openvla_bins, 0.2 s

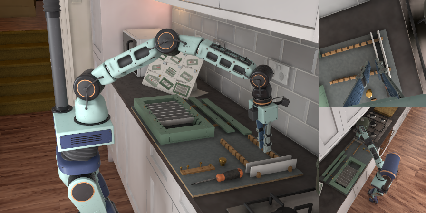R 394 145 1303, 17 88 44, 32 38 -87, 19. Base. Camera 712, 1 -93 -36

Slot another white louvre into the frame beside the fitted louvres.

137 139 121 124 128 126 35 128 128 128
